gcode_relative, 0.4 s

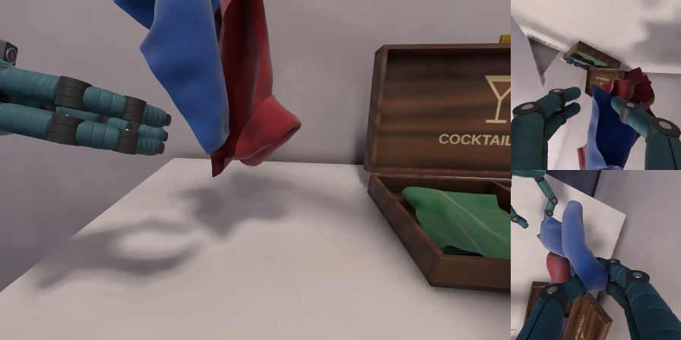R 507 87 379, 36 13 -93, 86 34 38, 0, tips 0 -2 145, 12 4 148, -12 2 146. L 406 127 164, 33 -89 -30, 87 41 -26, 39, tips 0 28 145, 12 -27 146, -12 -28 147. Base. Head 6 22. Camera 201 9 214, 92 9 -37, 10 -99 0

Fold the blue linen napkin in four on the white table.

T2 G91 G1 X0.2 Y-1.0 Z-0.7 A-0.7 B1.2 C1.4 S38.5
